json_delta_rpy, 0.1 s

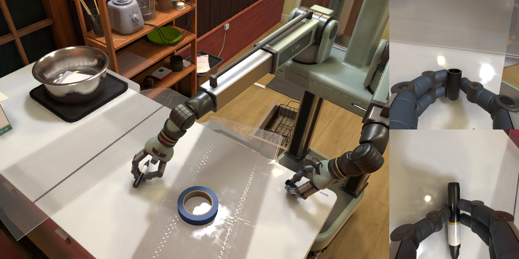R 853 -229 878, 54 -23 -81, 44 -74 51, 9, tips 0 -13 145, 12 12 146, -12 13 146. L 545 130 877, 24 -58 -78, -89 -44 6, 12, tips 0 14 144, 12 -15 146, -12 -14 146. Camera 1210 380 1706, -51 -53 -68, -71 70 0

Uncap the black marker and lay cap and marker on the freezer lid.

{"right": {"grip": 0.00, "thumb": {"thumb_x": 0.0, "thumb_y": -12.0, "thumb_z": 7.0}, "index": {"index_x": 0.0, "index_y": 11.0, "index_z": 6.0}, "middle": {"middle_x": 0.0, "middle_y": 13.0, "middle_z": 8.0}}, "left": {"grip": 0.00, "thumb": {"thumb_x": 0.0, "thumb_y": 13.0, "thumb_z": 6.0}, "index": {"index_x": 0.0, "index_y": -11.0, "index_z": 5.0}, "middle": {"middle_x": 0.0, "middle_y": -11.0, "middle_z": 5.0}}}
